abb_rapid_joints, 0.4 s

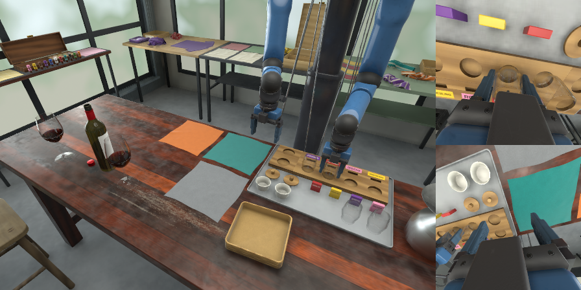R joints -25 10 96 0 -106 25, 459 -43 175, 0 0 -100, 0 -100 0, 94. L joints 1 -10 96 0 -86 5, 368 220 47, 0 0 -100, 10 -99 0, 57. Torso joints 831. Base. Camera 1229 299 724, -65 -49 -59, -60 80 -1
T_ROB_R: MoveAbsJ [-24.5,10.3,96.1,0.0,-106.4,24.5], vmax, fine, tool0;
T_ROB_R: g_MoveTo 94.0;
T_ROB_L: MoveAbsJ [0.9,-10.0,95.7,-0.1,-85.9,5.1], vmax, fine, tool0;
T_ROB_L: g_MoveTo 56.9;
Set_torso [830.8];
Set_base [0.0,0.0,0.0];

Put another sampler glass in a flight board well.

T_ROB_R: MoveAbsJ [-24.5,10.3,96.0,0.0,-106.4,24.5], vmax, fine, tool0;
T_ROB_L: MoveAbsJ [0.9,-9.9,95.5,-0.1,-85.8,5.0], vmax, fine, tool0;
T_ROB_L: g_MoveTo 67.9;
